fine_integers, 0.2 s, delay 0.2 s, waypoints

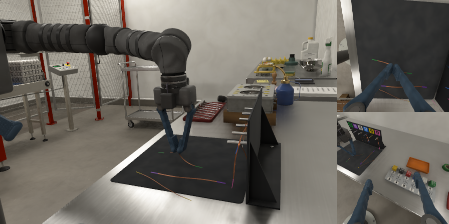R 495 -332 193, 74 18 -65, 37 -92 17, 124. L 681 32 37, 2 2 -100, 96 -29 2, 0. Camera 805 -610 299, -22 95 -25, 98 21 -5
49452,-33232,19257,-27709,-6436,-13174,12400,68079,3210,3707,25241,18691,410,0

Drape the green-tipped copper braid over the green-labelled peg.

49455,-33225,19261,-27713,-6435,-13175,12400,70434,6413,11312,28048,14146,4900,0
